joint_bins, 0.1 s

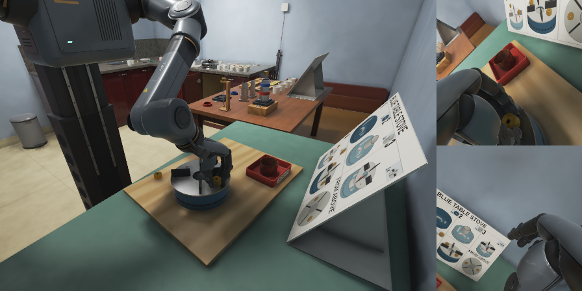R joints 111 35 -66 66 -103 90 -126, 598 69 558, 0 0 -100, 100 0 0, 96, tips 17 -13 122, 29 106 123, 6 107 125, -18 107 121. L joints 81 4 -105 62 76 -92 157, 564 -18 82, 0 1 -100, -20 -98 -1, 16, tips 16 -31 123, 25 -63 124, 6 -63 124, -13 -40 62. Torso joints 779. Camera 823 -386 424, -50 73 -47, 83 56 -1

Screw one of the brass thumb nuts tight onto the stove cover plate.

128 128 128 128 128 128 128 255 128 128 128 128 128 128 128 128 128 128 128 128 130 132 124 138 124 134 123 2 128 128 128 128 128 128 128 128 128 128 128 127 128
